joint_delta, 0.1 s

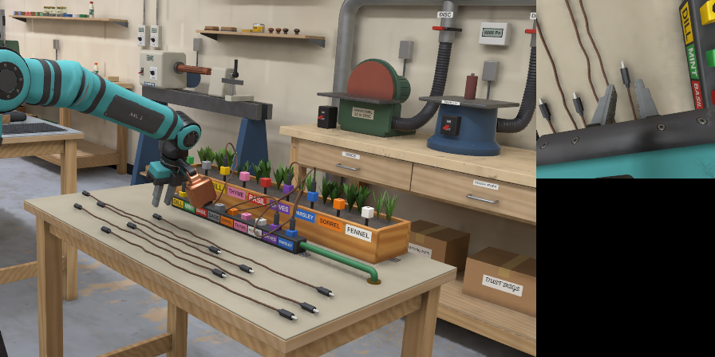R joints -1 12 97 22 67 95, 784 90 57, 8 35 -93, 98 -21 0, 29. Camera -398 -1068 505, 81 55 -22, 57 -82 6

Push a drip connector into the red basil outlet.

R498501503499496501500
